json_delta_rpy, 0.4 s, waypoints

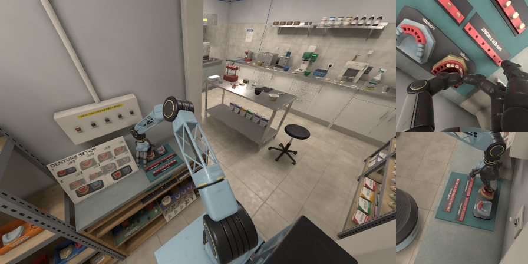R 850 87 54, 0 0 -100, -69 72 0, 1, tips 0 -14 158, 30 95 176, 0 11 160, -30 95 176. Camera 10 155 914, 63 -44 -64, -57 -82 0

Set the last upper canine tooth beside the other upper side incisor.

{"arm": {"position": {"x": -6.8, "y": -4.2, "z": 12.7}, "rotation": {"roll": 0.1, "pitch": 0.2, "yaw": 2.0}, "grip": 0.04, "thumb": {"thumb_x": 0.0, "thumb_y": -2.6, "thumb_z": 0.0}, "index": {"index_x": 0.0, "index_y": 5.0, "index_z": -2.5}, "middle": {"middle_x": 0.0, "middle_y": 2.5, "middle_z": 0.0}, "ring": {"ring_x": 0.0, "ring_y": 4.9, "ring_z": -2.5}}}
